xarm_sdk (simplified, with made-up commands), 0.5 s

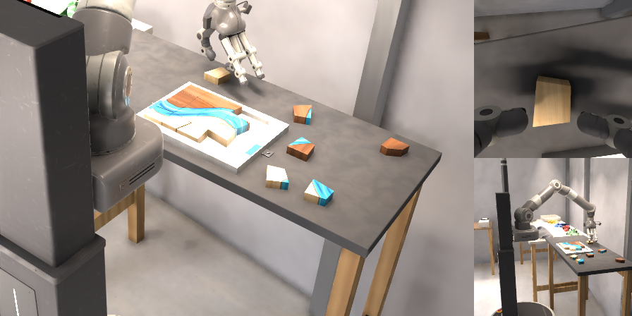R 691 142 51, 0 -1 -100, -23 -97 0, 47, tips 0 -36 158, 30 125 157, 0 34 160, -30 124 157. Base. Camera -679 -729 926, 70 40 -59, 55 -83 9
arm.set_servo_cartesian([691.1, 141.6, 50.6, 179.7, -0.3, -13.2])
arm.set_gripper_position(262)
arm.move_thumb(0.0, -36.3, 158.0)
arm.move_index(30.3, 124.7, 156.8)
arm.move_middle(0.0, 33.9, 160.5)
arm.move_ring(-30.3, 124.4, 156.9)
base.move(0.0, 0.0, 0.0)

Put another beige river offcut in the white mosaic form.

arm.set_servo_cartesian([691.0, 142.4, 25.7, 180.3, 0.1, -12.7])
arm.set_gripper_position(240)
arm.move_thumb(0.0, -34.4, 158.2)
arm.move_index(30.3, 124.7, 157.8)
arm.move_middle(0.0, 31.9, 160.5)
arm.move_ring(-30.3, 125.4, 156.9)
